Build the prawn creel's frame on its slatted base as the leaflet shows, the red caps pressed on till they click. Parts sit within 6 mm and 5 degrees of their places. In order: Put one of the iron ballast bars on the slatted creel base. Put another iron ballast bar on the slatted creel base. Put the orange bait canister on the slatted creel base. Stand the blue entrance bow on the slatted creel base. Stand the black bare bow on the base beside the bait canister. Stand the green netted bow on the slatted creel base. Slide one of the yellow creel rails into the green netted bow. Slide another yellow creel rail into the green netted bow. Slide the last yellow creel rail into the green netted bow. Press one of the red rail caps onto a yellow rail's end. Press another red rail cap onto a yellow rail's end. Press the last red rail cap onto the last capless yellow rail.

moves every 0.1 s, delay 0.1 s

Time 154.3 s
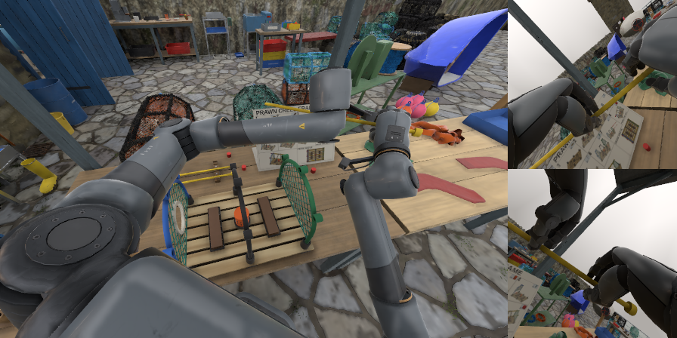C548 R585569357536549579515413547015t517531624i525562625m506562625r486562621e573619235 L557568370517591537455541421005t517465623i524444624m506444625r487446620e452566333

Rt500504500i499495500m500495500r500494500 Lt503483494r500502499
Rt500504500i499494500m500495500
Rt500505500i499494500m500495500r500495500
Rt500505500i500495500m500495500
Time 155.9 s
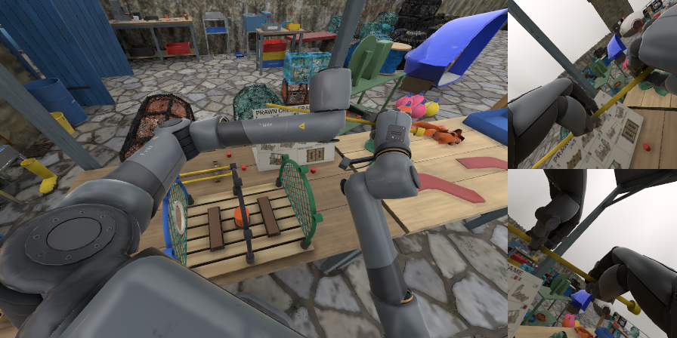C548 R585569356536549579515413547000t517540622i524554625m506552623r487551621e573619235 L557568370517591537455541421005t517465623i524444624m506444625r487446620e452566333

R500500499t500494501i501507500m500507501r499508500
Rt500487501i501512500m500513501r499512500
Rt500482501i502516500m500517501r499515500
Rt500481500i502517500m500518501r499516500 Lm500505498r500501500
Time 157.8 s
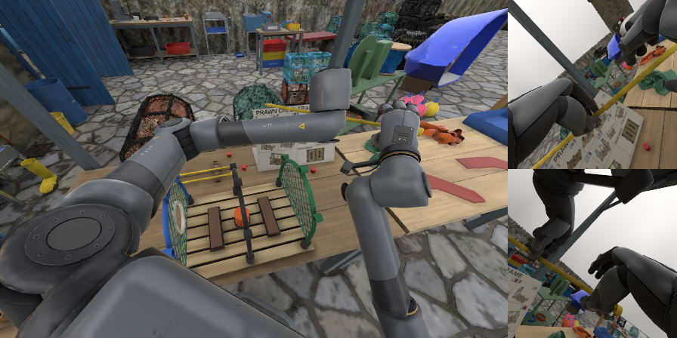C548 R582564349536549579515413547047t516515623i526578625m506579624r485579621e573620232 L557568370517591537455541421005t517465623i524444624m506444625r487446620e452566333

R502503506500502498500i499490500m500490500r501490500
R504505510499503497500t500505500i500495500m500495500r500495500e502497506
R505506513498504496500t500504500i500495500m500495500r500495500
R504505511499503497500t500504500
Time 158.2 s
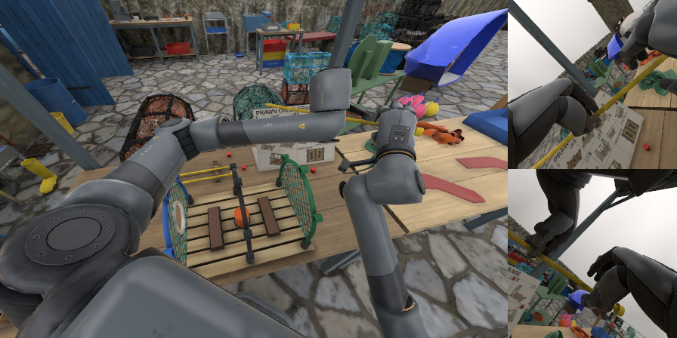C548 R583565352540549578514413547035t517520623i526571625m506571624r485571621e573619234 L557568370517591537455541421005t517465623i524444624m506444625r487446620e452566333

R502503508499502498500t500504500
Rt500502500i500498500
R500500501t501508498i500495499m500497499
Rt500502500i500499500m500499500
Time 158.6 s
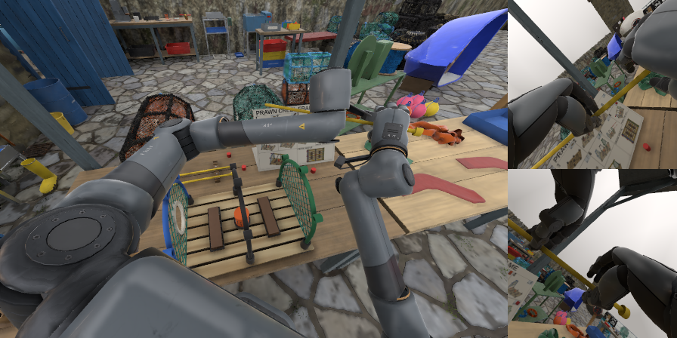C548 R584567355544549575512413548028t517524623i525568625m506569624r485569621e573618236 L557568370517591537455541421005t517465623i524444624m506444625r487446620e452566333

Rt500499500i500502500
R500500499t500499501i500499501m500499501r500498500
Rt500503500i500496500m500496500r500495500
Rt500504500i500495500m500495500
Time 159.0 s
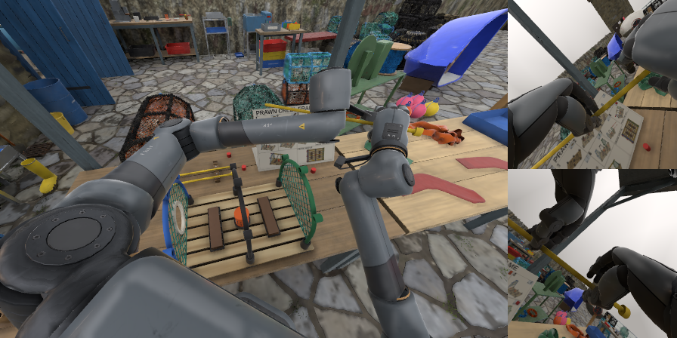C548 R585567355544549575512413548022t517527623i525565625m506566625r486567621e573619236 L557568370517591537455541421005t517465623i524444624m506444625r487446620e452566333

Rt500504500i499494500m500495500r500495500 Lt501483494m500506497
Rt500503500i500495500m500495500r500495500
Rt500503500i499494500m500495500r500495500
Rt500503500i499494500m500495500r500495500
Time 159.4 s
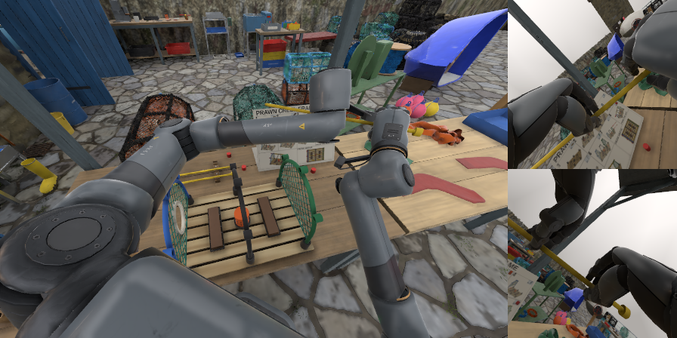C548 R585567355544549575512413548013t517531623i525560625m506561625r486561621e573619236 L557568370517591537455541421005t517465623i524444624m506444625r487446620e452566333

Rt500504500i499494500m500495500r500495500
Rt500502501i500497500m500495500r500495500
Rt500499500i500499499m500495500r500495500
Rt501507498i499493498m500499499r501493500
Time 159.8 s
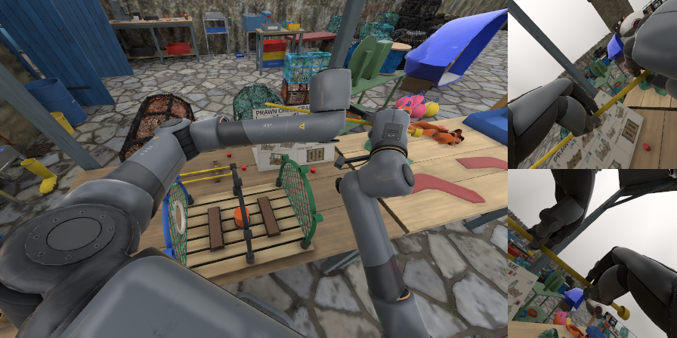C548 R585567355544549575512413548007t517532624i524556626m506555625r487555621e573619236 L557568370517591537455541421005t517465623i524444624m506444625r487446620e452566333

Rt501516495i499490496m500498498
Rt502522492i499487495m500497497r500496499
Rr500496498
Rm500496498
hold
Ri499487495
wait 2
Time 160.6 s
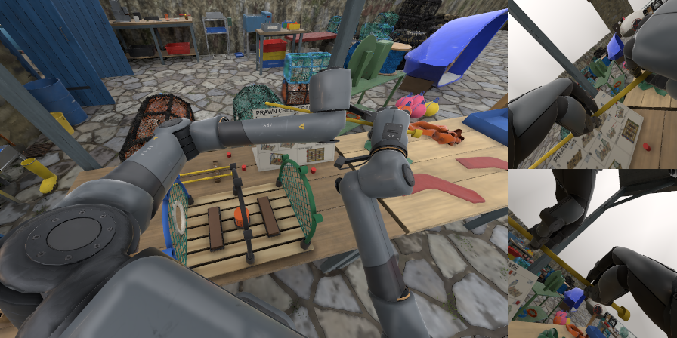C548 R585567355544548575512413549004t517533623i524554625m506554624r487552621e573618236 L557568370517591537455541421005t517465623i524444624m506444625r487446620e452566333

hold
Lt501491497i500505498m500503498r499500500
L500499499t499500500i500501500m500501500
Lt500501500i500499500m500499500r500499500
Lt500501500i500498500m500498500r500498500
Lt500501500i500498500m500497500r500497500
L499498499t500502500i500497500m500497500r500497500
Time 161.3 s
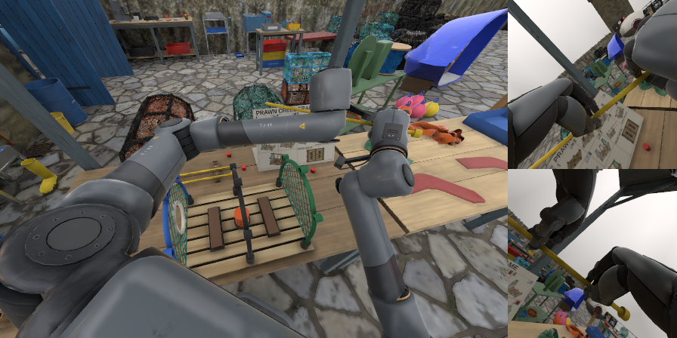C548 R585567355544549575512413549004t517533623i524554625m506554624r487552621e573618236 L557568370517591537455541421009t517468623i524442625m506443625r487445620e452566333

L498493497t500508500i501491500m500490500r499489500
L497486495t500513500i501486500m500486500r499486500
L495478491t500516500i502483500m500483500r498483501
Ri499488495m500497499 L491474489499500500500t500510500r499487501
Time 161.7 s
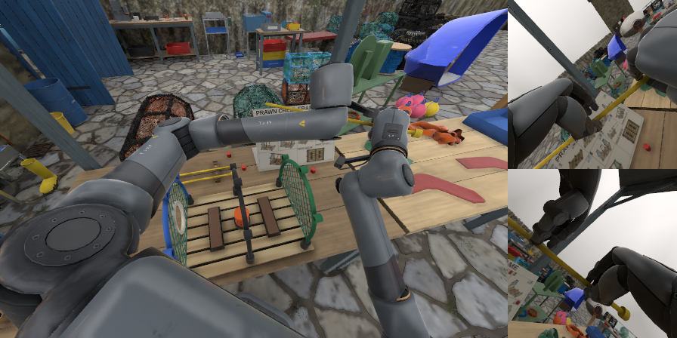C548 R585567355544549575512413549004t517533623i524554625m506554624r487552621e573619236 L557565369517591537455541421025t517475623i525433625m506433625r486435620e452564333

L477481495494497500500r499492500e487492501
R501500500 L461493502488494499500e475498499
R505501498500498500500 L450504508486492499500e467503497
R511501494500495501500 L447512511486492500500e464507494
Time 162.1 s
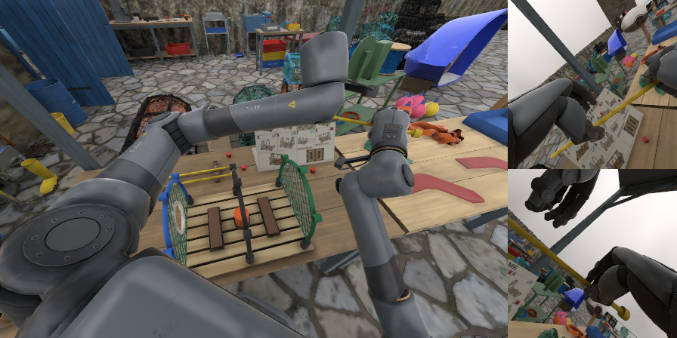C548 R585568355544548575512413548004t517533623i524554625m506554624r487552621e572619236 L547558367517594530459534415047t517485623i526422625m506421625r485422621e446562334

R523503487501491501500 L449516511487492501500e463508491
R535505481501488501500 L452517510488492501500
R543506477500485502500 L452520510488492501500
R546506476500483502500 L452522511488493501500
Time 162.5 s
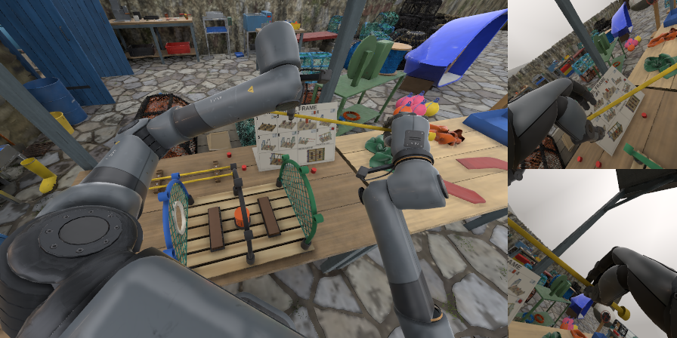C548 R594569350534548581507413549004t517533623i524554625m506554624r487552621e583617226 L524564370515598512470516406047t517485623i526421625m506421625r485422621e430565329

R546506476501482502500 L451524513489493501500
R546507477500483502500r500495497 L451525513490493501500
R546506477500483502500 L452525512490493502500
R546507477500483502500 L454526512490494502500
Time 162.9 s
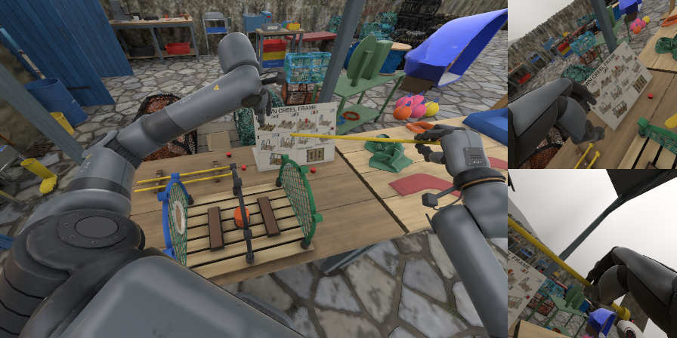C548 R613572340511549587496413550004t517533623i524554625m506554624r487552621e605601204 L503575375514599497480500402047t517485623i526421625m506421625r485422621e415569322

R546510477500483502500e527440481 L454527512491494502500e474499481
R543516479500484502500m500498499r500497498e518454496 L454528512492494502500e476498482
R533528483500487502500e510477505 L454529513492494502500e480499483
R522538488500491501500e503498510 L455529513491494502500
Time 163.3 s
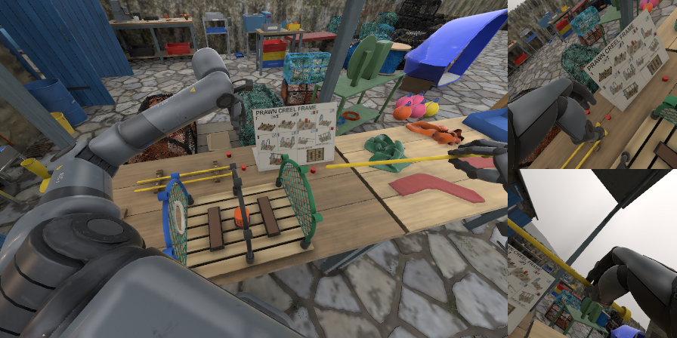C548 R635578330486549586485413547004t517533623i524554625m506554624r487552621e618574196 L480588381512598483491484402047t517485623i526421625m506421625r485422621e401569312

R510546494500495500500e498513510 L455530513492494502500
R501548498e495521509 L456531512493494502500
R498547499e493522508 L456532511493494502500
R497540500 L456531512493495502500
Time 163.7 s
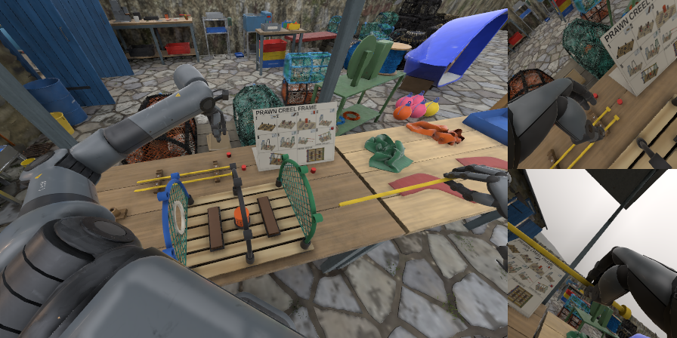C548 R638596327480549585482413545004t517533623i524554625m506554624r487553620e617579199 L462600385512596473499473404047t517485623i526421625m506421625r485422621e397569307

R498529500 L457532512493495502500
R499519500 L457533512493495503500
R499508500 L458533511494495503500
L459534511494495503500
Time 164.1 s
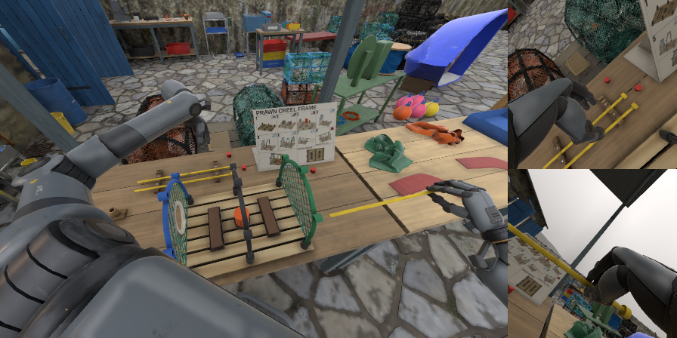C548 R638609327480549585482413545004t517533623i524554625m506554624r487553620e615586201 L443614390512592464507463408047t517485623i526421625m506421625r485422621e396571305

L459535511494495503500
L459535511495496503500
L460536510495496503500
R500500500 L464536508495496503500
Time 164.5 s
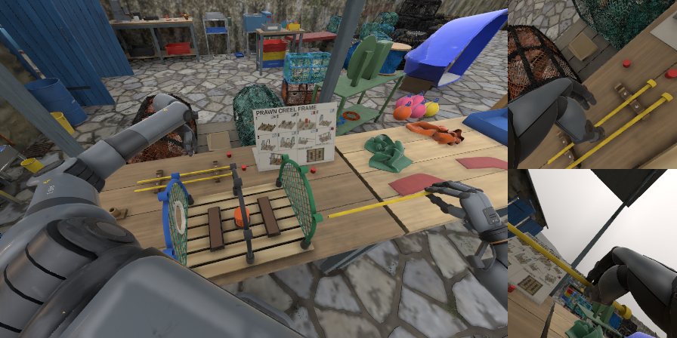C548 R638610327480549585482413546004t517533623i524554625m506554624r487553620e615586201 L425629395511589456515454412047t517485623i526421625m506421625r485422621e398574306

L475535501497497502500
L488532493499499501500
L497525490
L501517491
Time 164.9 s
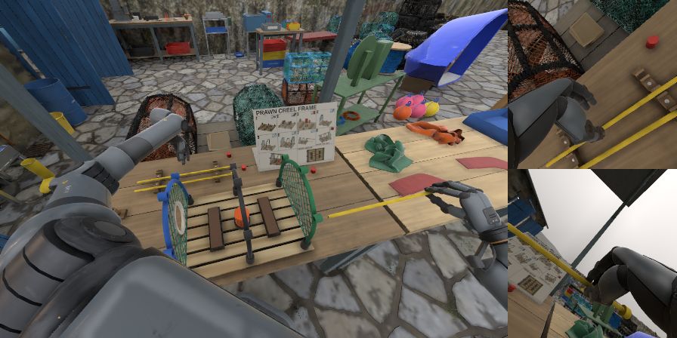C548 R638610327480549585482413546004t517533623i524554625m506554624r487553620e615586201 L414645395511586451520450416047t517485623i526421625m506421625r485422621e402579308

L501508495
hold
hold
hold
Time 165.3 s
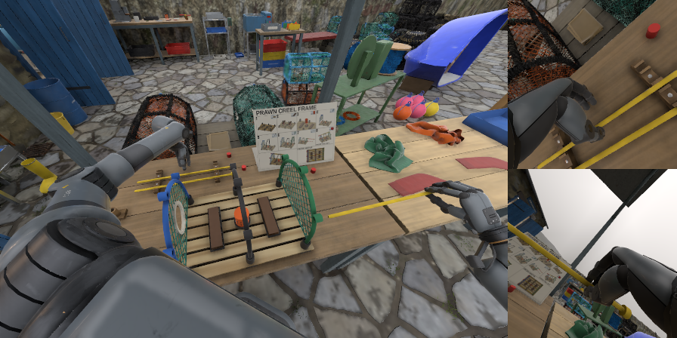C548 R638610327480549585482413546004t517533623i524554625m506554624r487553620e615586201 L414649393511587451520450416047t517485623i526421625m506421625r485422621e401581306

Rt504521492r500497498
hold
hold
R499500500500500501500
R498500500
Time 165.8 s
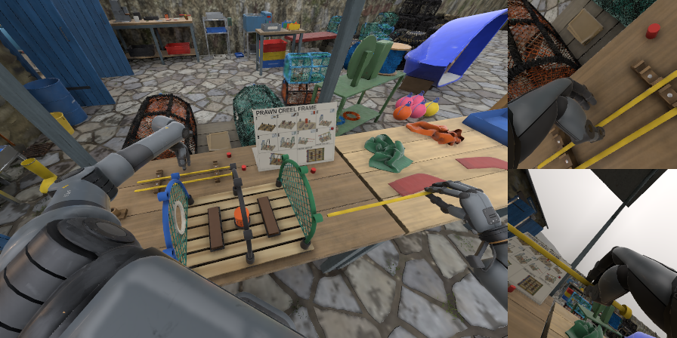C548 R638610327480549585482413546004t517534623i524554625m506555624r487554620e615586202 L414649393511587451520450416047t517485623i526421625m506421625r485422621e401581306

R496500500500499501500
R495500500500499501500
R495500500
R495500499500500502500t503520493r500498499
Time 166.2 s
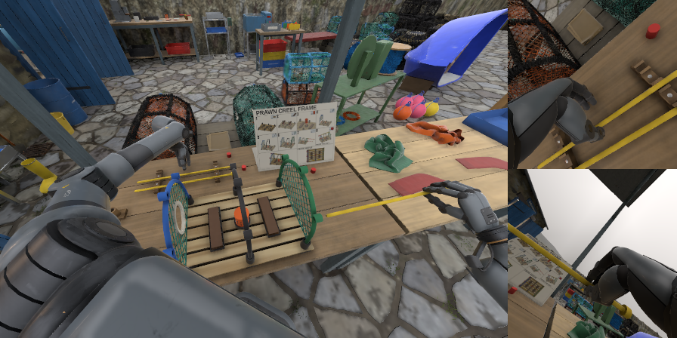C548 R636610327478548585483413545004t517534623i524554625m506555624r487554620e614586201 L414649393511587451520450416047t517485623i526421625m506421625r485422621e401581306

R495500499
R495500500
R494500500499500501500
R494500499
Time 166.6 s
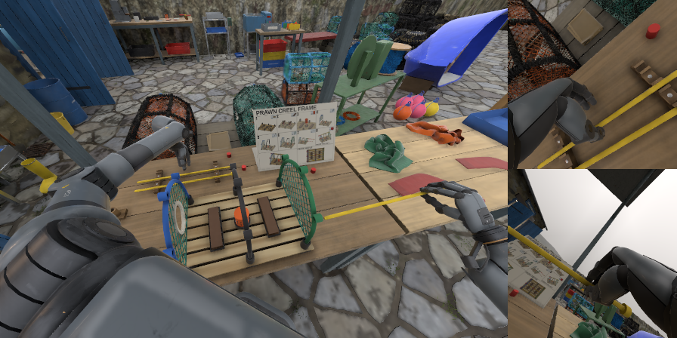C548 R634610327478548585484412545004t517534623i524554625m506555624r487555620e614587200 L414649393511587451520450416047t517485623i526421625m506421625r485422621e401581306

R495499498
R495499498
R494500498
R494500499
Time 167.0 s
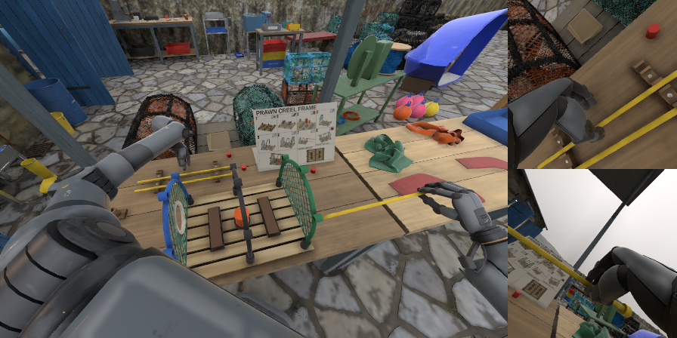C548 R631610326477549584484413546004t517534623i524554625m506555624r487555620e614587199 L414649393511587451520450416047t517485623i526421625m506421625r485422621e401581306

R494499499
R495499498
R500500500500500500500
hold
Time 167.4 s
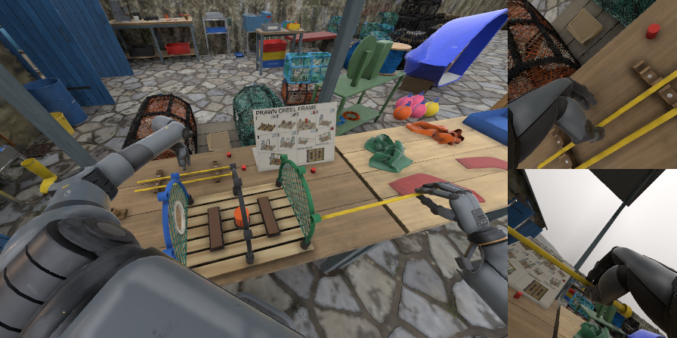C548 R629611326478549584484413546004t516534623i524554625m506555624r487555620e613587197 L414649393511587451520450416047t517485623i526421625m506421625r485422621e401581306

hold
hold
hold
hold
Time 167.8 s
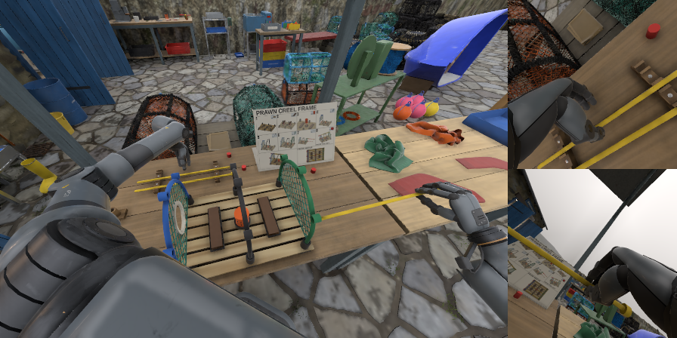C548 R630611326478549584484413546004t516534623i524554625m506555624r487555620e613587198 L414649393511587451520450416047t517485623i526421625m506421625r485422621e401581306

R503499500500499500500
R507499501
R510499502
R509501502
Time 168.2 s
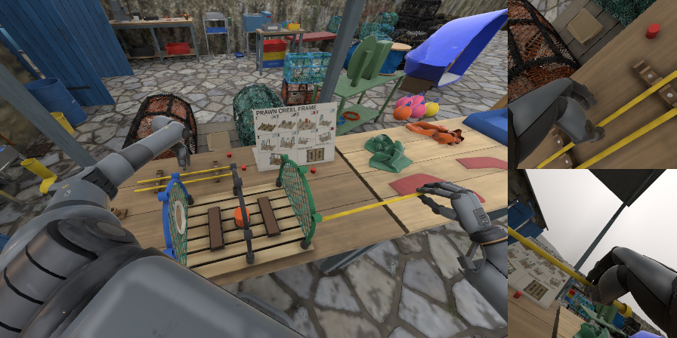C548 R631610327477549584484413546004t517534623i524554625m506555624r487555620e614587199 L414649393511587452520450416047t517485623i526421625m506421625r485422621e401581306

R506500501
hold
hold
hold
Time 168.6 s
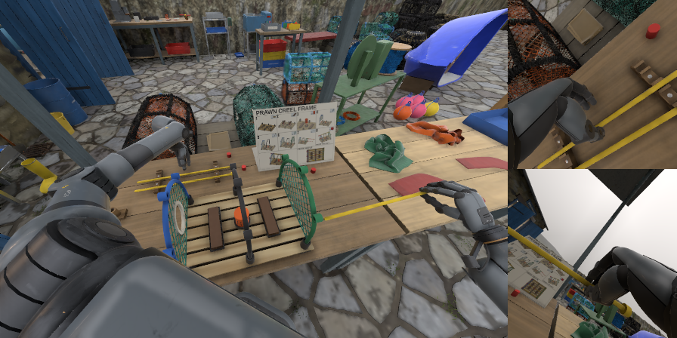C548 R634610327477549584484413546004t516534623i524554625m506555624r487555620e614586201 L414649393511587451520450416047t517485623i526421625m506421625r485422621e401581306

hold
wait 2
R499500500
R498500500500500501500
R497500500500500502500
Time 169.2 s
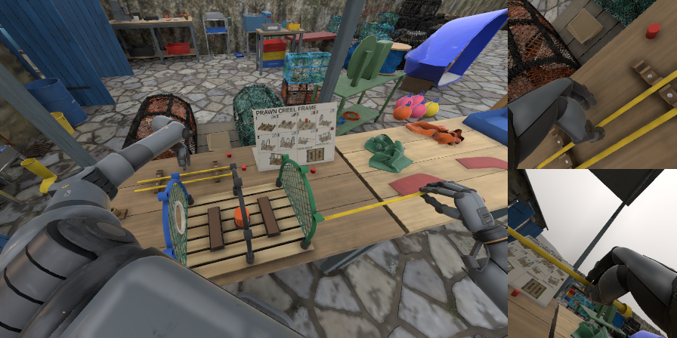C548 R633611327477549584484413546004t516534623i524554625m506555624r487555620e614587200 L414649393511587451520450416047t517485623i526421625m506421625r485422621e401581306

R497500499500501502500
R496500499500501502500
R494500498
R494499498
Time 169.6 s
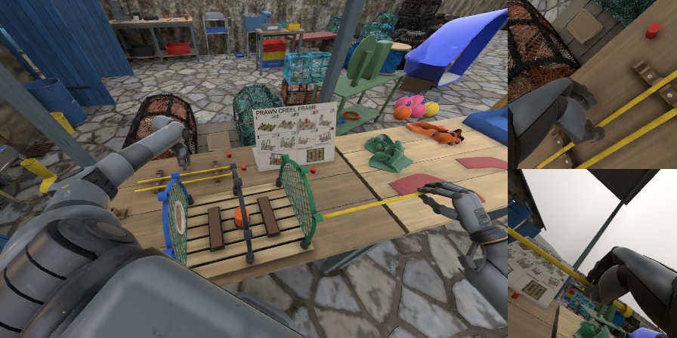C548 R632611327476548584486412546004t517534623i524554625m506555624r487555620e614587199 L414649393511587451520450416047t517485623i526421625m506421625r485422621e401581306

R494500499
R494500499
R495500498t505521493m500496499
R495499498
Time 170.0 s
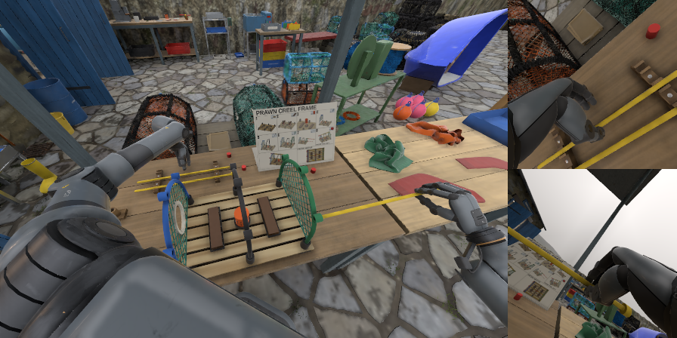C548 R629611326476548584487412546004t517534623i524554625m506555624r487555620e613588198 L414649393511587451520450416047t517485623i526421625m506421625r485422621e401581306

R495499499
R496500499
R497500499
hold
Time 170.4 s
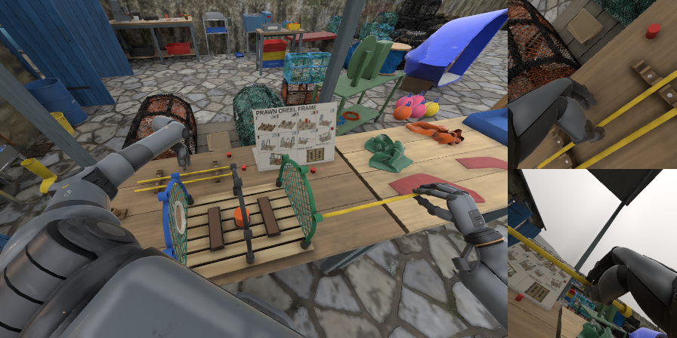C548 R627611326477548584486412546004t517534623i524554625m506555625r487555620e612588196 L414649393511587451520450416047t517485623i526421625m506421625r485422621e401581306

hold
R498499500 Lt500499500m500501500
R493499498 L500504497t500494500i499506500m500506500r500505500
R486500496 L501508494i499510500
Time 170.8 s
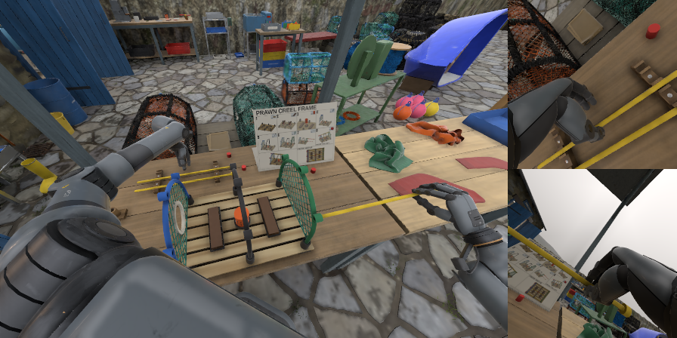C548 R626611326476548584486412546004t517534623i524554625m506555625r487555620e612588196 L414649393511587452520450416046t517484623i526422625m506422625r485422621e401581306

R474500493 L501513491i500505500m500506500r500505500
R464499491 L501515489500500499500t500496500i500505500m500505500r500505500
R459499490 L501514490r500505500
R457499489 L501510493t500496500
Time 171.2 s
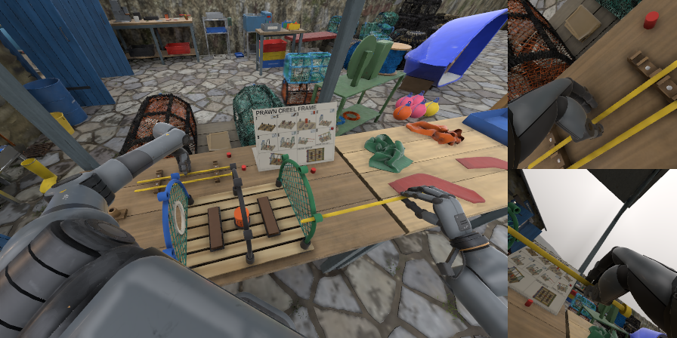C548 R614611322477548584487412546004t517534623i524554625m506555625r487555620e609590190 L415655389512587451520450416032t517478623i526430625m506430625r485429621e400582304

R457499489 L501505496i500502500m500502500
R458499490 L501501499t501492498i500505499m500503499
R459500490 Lt500499500i500499500m500500499
R461499490500499501500 Li500498500m500499500
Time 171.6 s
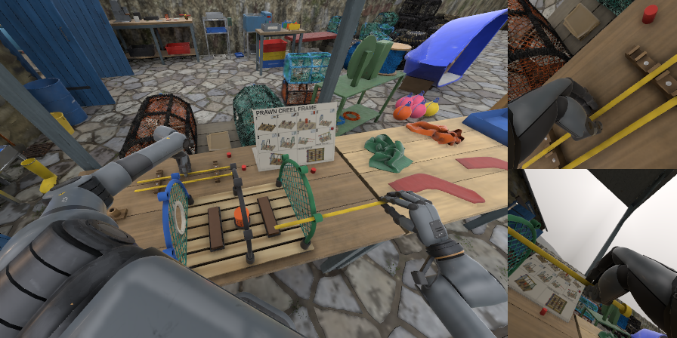C548 R595611318477548584486412546004t517534623i524554625m506555625r487555620e601595182 L415657387512587451520450416022t517472623i525434624m506433624r485431621e399583302

R470499493
R481499496
R492500498 Lt500501500
R498500499
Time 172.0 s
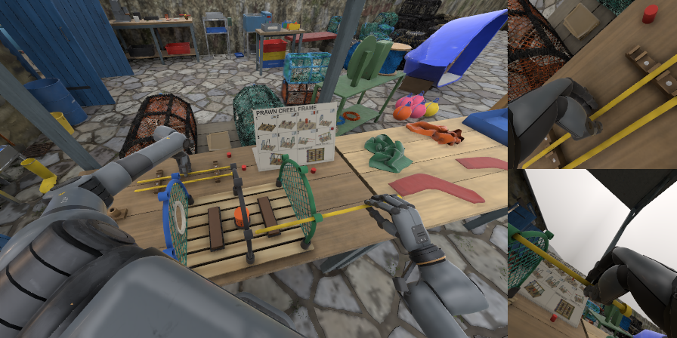C548 R584610315476548584487412546004t517534623i524554625m506555625r487555620e595599177 L415657387512587451520450416026t517474623i525431624m506431625r485431621e399583302

hold
L500500500
Rt503521492m500495497r500498499
hold
hold
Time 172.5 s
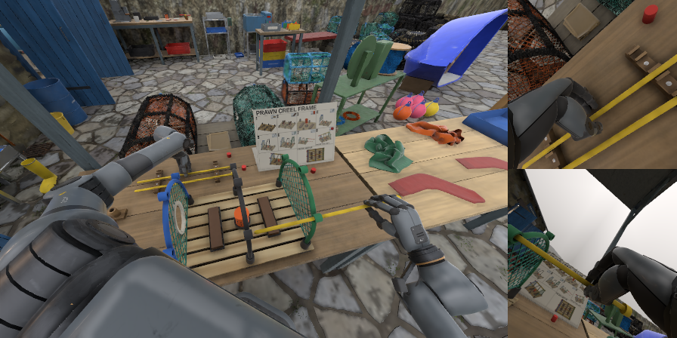C548 R584610315476548584487412546004t517534623i524554625m506555625r487555620e595599177 L415657387512587451520450416027t517475623i525431624m506431625r485431621e399583302

Lt500495500i500504500m500505500r500504500
hold
Li500504500m500505500r500504500
Lt500496500i500504500m500505500r500504500
Li500504500m500505500r500504500
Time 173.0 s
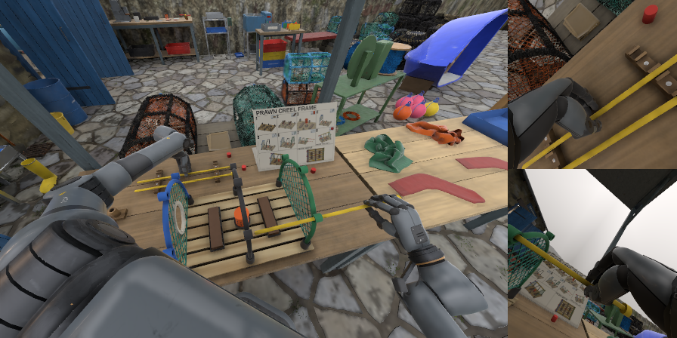C548 R584610315476548584487412546004t517534623i524554625m506555624r487555620e595599177 L415657387512587451520450416018t517470623i525436625m506437625r486436621e399583302

Lt500496500i500505500m500505500r500504500
Lt500496500i500505500m500505500r500505500
Lt500496500i500505500m500505500r500505500
Lt500501500i500505500m500506500r500505500
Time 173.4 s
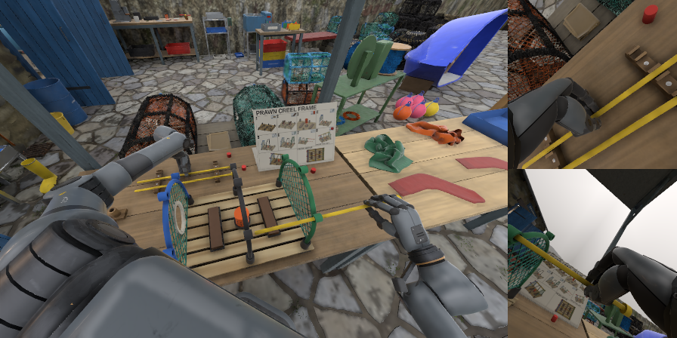C548 R584610315476548584487412546004t517534623i524554625m506555624r487555620e595599177 L415657387512587451520450416009t517467624i525441625m506442625r486440621e399583302

Li500505500m500500499r500505500
Lt501494498i500502499m500502498r501506500
Lt501484496i500504498m500503498
Lt502478493i499507497m500506498r500503499
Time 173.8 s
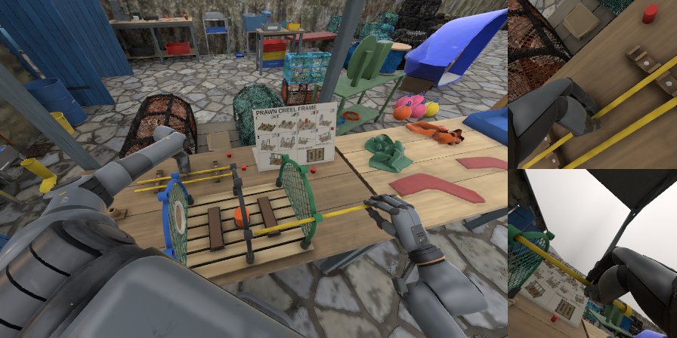C548 R584611315476548584487412546004t517534623i524554625m506555624r487555620e595599177 L415657387512587451520450416007t517469624i524445625m506444624r487446621e399583302

Lt502478492i499508496r500505498
Lm500506497
Lt503480493
hold
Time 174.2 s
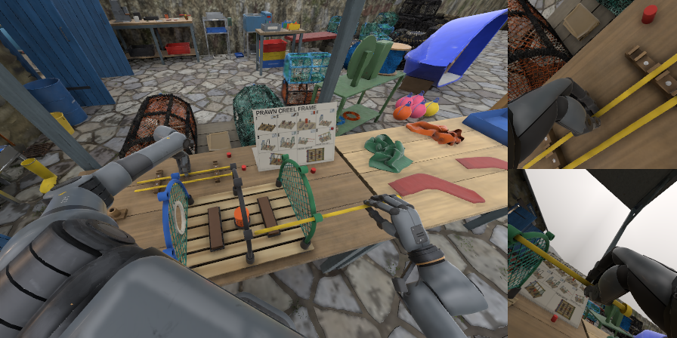C548 R584610315476548584487412546004t517534623i524554625m506555624r487555620e595599177 L415657387511587451519450416005t516466623i524445624m506445625r487446622e399583302

hold
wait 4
R499501499
R497502499
R495501499500501501500
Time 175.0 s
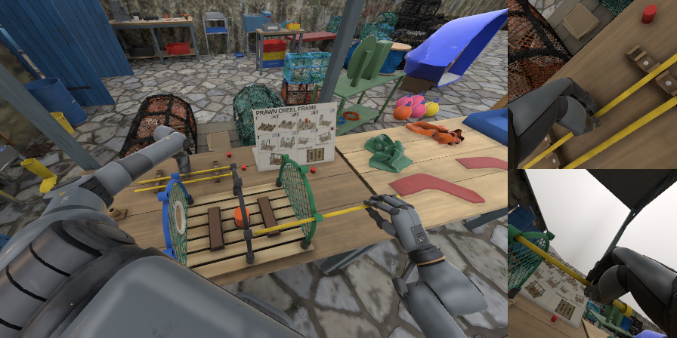C548 R584611315476548584487412546004t517534623i524554625m506555624r487555620e595599177 L415657387511587451519450416005t517466624i524445624m506445624r487446622e399583302

R495500499
R495500498
R494500498
R494500499t504521492m500495498r500499500
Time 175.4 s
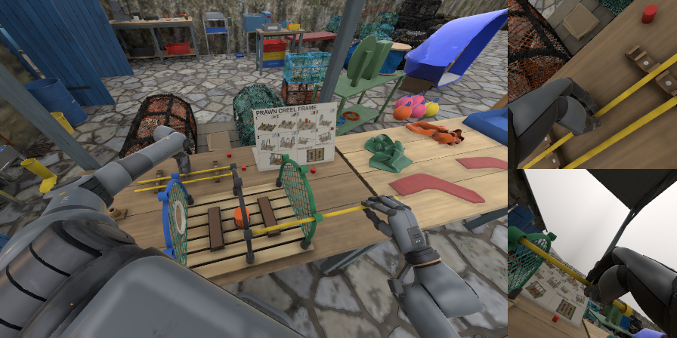C548 R582611314476548584488412546004t517534623i524554625m506555624r487555620e593600176 L415657387511587451519450416005t517466624i524445624m506445624r487446622e399583302

R495500499
R495500498
R494500498
R494499499
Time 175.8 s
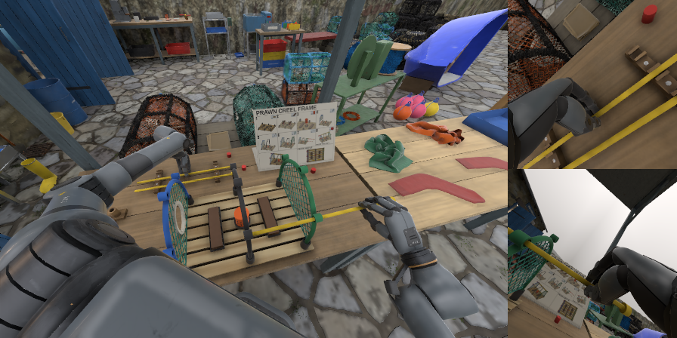C548 R579611314476548584488412546004t517534623i524554625m506555625r487556621e591601175 L415657387511587451519450416005t517466624i524445624m506445624r487446622e399583302

R495499499 Li499507498r500506497
R495499498
R495500499
R496500499
